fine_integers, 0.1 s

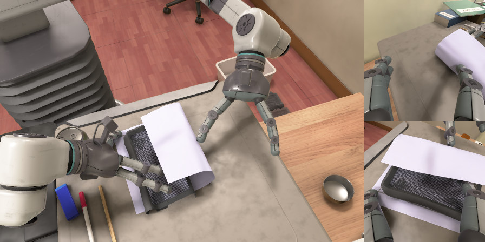R 547 113 50, -2 73 -68, 97 18 17, 126, tips 0 -98 132, 12 74 147, -12 102 130. L 644 284 86, 60 -60 -53, -74 -66 -9, 126, tips 0 75 145, 12 -74 147, -12 -74 147. Camera 875 51 571, -55 27 -79, 51 86 -7
54727,11297,4963,-15210,-19739,-8476,12610,0,-9756,13154,1151,7386,14655,-1152,10164,12982,64398,28373,8610,22506,-10747,13008,12610,0,7494,14525,1151,-7406,14654,-1152,-7399,14668

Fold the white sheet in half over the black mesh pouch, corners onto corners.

54836,11362,4622,-15185,-19849,-8689,12610,0,-8156,14254,1152,7447,14674,-1151,10194,12955,64412,28364,8556,22507,-10734,12996,12610,0,7554,14560,1152,-7410,14652,-1151,-7329,14724
